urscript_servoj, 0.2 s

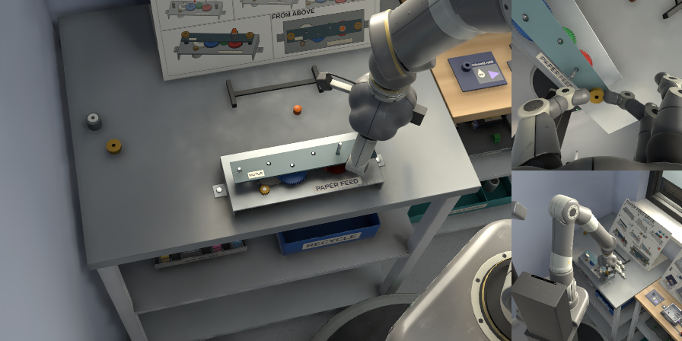R joints -20 18 -40 139 14 32 24, 392 -116 63, 1 -4 -100, 34 -94 4, 19, tips 0 -22 158, 30 102 172, 0 20 159, -30 104 172. Torso joints 682. Base. Camera 144 446 1004, 32 -37 -87, -71 -70 4
servoj([-0.3437, 0.3196, -0.6983, 2.4261, 0.2444, 0.5499, 0.4160])
rq_move(224)
set_thumb([0.000, -0.022, 0.158])
set_index([0.030, 0.102, 0.172])
set_middle([0.000, 0.020, 0.159])
set_ring([-0.030, 0.104, 0.172])
set_torso([0.682])
set_base([0.000, 0.000, 0.0000])

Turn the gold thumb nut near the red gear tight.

servoj([-0.4383, 0.3572, -0.8011, 2.4150, 0.3069, 0.5884, 0.7286])
rq_move(247)
set_thumb([0.000, -0.022, 0.157])
set_index([0.030, 0.106, 0.170])
set_middle([0.000, 0.019, 0.158])
set_ring([-0.030, 0.107, 0.171])
set_base([0.000, 0.000, -0.0001])
